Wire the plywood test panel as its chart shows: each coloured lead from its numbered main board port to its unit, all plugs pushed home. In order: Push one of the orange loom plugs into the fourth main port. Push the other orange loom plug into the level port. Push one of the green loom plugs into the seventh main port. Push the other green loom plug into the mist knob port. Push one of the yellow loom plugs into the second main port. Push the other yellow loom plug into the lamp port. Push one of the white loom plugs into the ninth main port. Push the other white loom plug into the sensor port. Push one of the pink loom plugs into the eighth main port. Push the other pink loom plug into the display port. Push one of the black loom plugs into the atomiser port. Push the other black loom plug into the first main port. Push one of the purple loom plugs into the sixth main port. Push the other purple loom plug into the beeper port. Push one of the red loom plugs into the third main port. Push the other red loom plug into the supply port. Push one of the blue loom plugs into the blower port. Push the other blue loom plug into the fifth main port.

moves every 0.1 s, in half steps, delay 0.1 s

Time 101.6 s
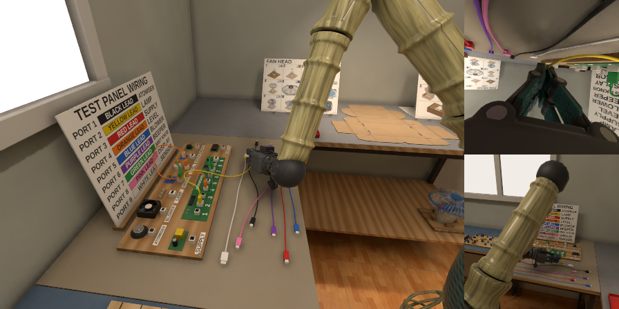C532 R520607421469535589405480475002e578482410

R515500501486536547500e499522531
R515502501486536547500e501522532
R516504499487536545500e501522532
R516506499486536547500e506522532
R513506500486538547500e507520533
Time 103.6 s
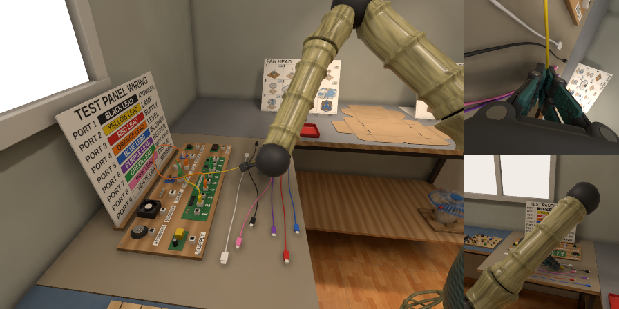C532 R530613420504556583505417556002e586497437

hold
R500500500
hold
R503500499
R508498497
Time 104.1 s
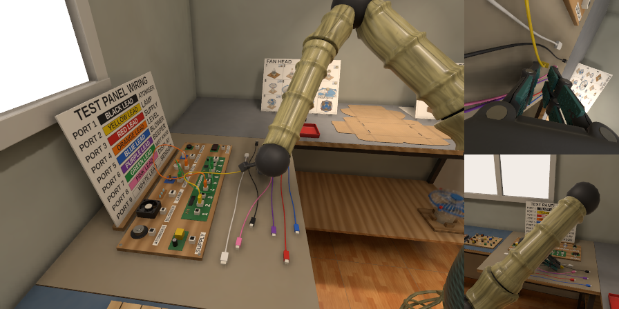C532 R530613420504556583505417556016e586497437

R514496494
R521494491
R521490491
R513472493e520488504
R504458497e528482506
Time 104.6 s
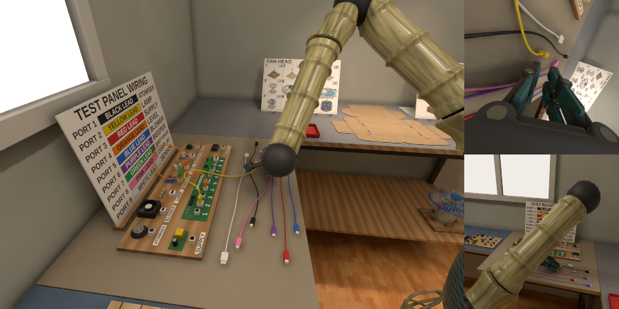C532 R534612419503556583505417556016e588496437

R501468498e519486503
hold
hold
hold
hold
